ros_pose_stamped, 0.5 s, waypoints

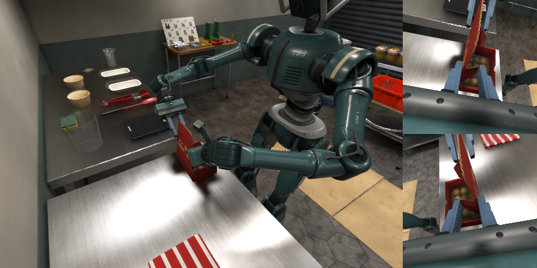R 561 -8 131, -3 82 -57, 100 3 0, 29. L 559 118 135, 3 -81 -58, -100 -3 -1, 27. Base. Camera 781 604 606, -36 -71 -60, -89 45 0
right_pose: {position: {x: 0.5609, y: -0.0085, z: 0.1309}, orientation: {x: -0.618, y: -0.635, z: -0.321, w: 0.333}}
right_gripper: {position: 0.0288}
left_pose: {position: {x: 0.5595, y: 0.1181, z: 0.1352}, orientation: {x: 0.635, y: -0.621, z: 0.332, w: 0.317}}
left_gripper: {position: 0.0274}
base: {forward: 0.0000, left: 0.0000, turn_left: 0.000}

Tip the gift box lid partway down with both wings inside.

right_pose: {position: {x: 0.5338, y: -0.0036, z: 0.1094}, orientation: {x: -0.544, y: -0.685, z: -0.437, w: 0.208}}
right_gripper: {position: 0.0260}
left_pose: {position: {x: 0.5330, y: 0.1122, z: 0.1113}, orientation: {x: 0.561, y: -0.672, z: 0.447, w: 0.187}}
left_gripper: {position: 0.0236}
